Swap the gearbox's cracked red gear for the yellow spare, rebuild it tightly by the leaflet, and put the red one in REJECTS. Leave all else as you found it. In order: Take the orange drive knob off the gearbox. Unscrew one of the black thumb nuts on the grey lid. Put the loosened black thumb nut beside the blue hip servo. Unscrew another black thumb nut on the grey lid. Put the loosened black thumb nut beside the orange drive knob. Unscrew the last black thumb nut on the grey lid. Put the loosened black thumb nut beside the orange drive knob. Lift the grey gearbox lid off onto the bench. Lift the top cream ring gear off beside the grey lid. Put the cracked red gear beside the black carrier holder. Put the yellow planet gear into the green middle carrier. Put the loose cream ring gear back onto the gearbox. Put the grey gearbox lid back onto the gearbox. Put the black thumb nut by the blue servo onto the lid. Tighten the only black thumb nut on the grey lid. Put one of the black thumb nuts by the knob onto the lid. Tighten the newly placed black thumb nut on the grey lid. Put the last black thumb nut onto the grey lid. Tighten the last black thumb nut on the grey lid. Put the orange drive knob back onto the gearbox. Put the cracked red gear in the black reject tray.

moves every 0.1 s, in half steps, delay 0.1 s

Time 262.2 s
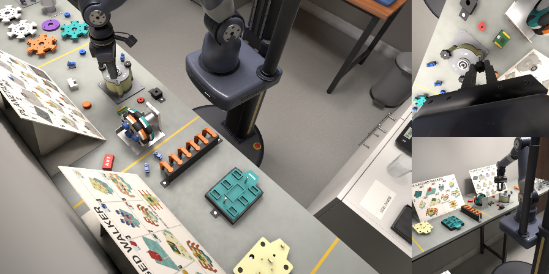C557 R434672419500600500517500401022e495562448

hold
hold
hold
R500506502
R500512502
R500518500
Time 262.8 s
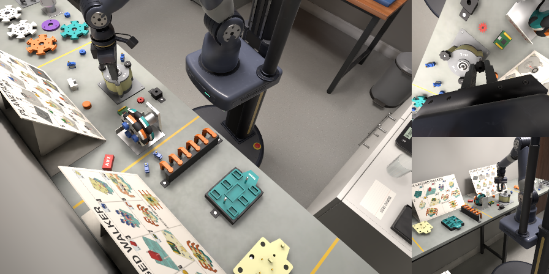C557 R435673419500600500518500402022e494562448

R500520500
R500516502
R500512502
R502508502
R502504500
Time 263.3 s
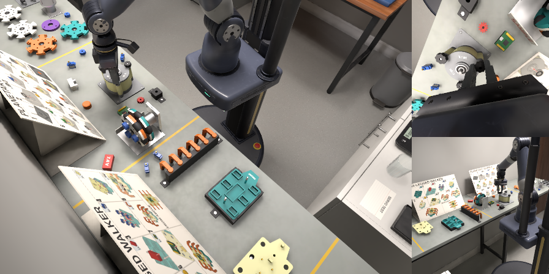C557 R434677419500600500518500402022e491563447

R500502500
hold
hold
hold
R500504502
R500508502
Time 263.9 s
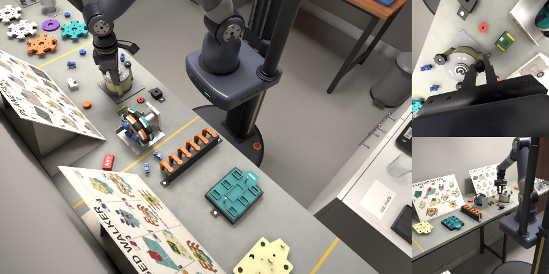C557 R435679419500600500518500402022e491563446

R500508502
R502506502500506500500
R502504502500544500500
R502504502500586500500
R502504502500604500500
